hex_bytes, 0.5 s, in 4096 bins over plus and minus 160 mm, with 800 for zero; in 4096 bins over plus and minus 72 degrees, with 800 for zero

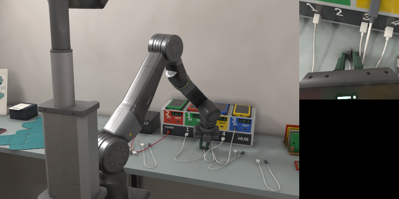R 265 626 1429, 1 91 42, 100 1 -2, 20. Base. Camera 641, 0 27 96, 100 -1 0

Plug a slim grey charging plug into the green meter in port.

8098007FF7F68027FAFFF800800800
